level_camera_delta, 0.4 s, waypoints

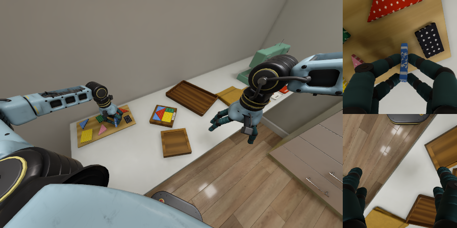R 214 352 220, 0 100 0, -92 0 38, 112, tips 19 -66 131, 19 66 131, -19 66 131, -19 -66 131. L -332 543 408, 0 100 0, 100 0 10, 6, tips 19 18 130, 19 -4 129, -19 -4 129, -19 17 130. Base. Camera 597, 0 76 64, 100 0 0

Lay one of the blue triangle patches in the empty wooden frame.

R500501500500500500500 L564468483500548501494t500492498i500512494m500512494r500486494 B500500500
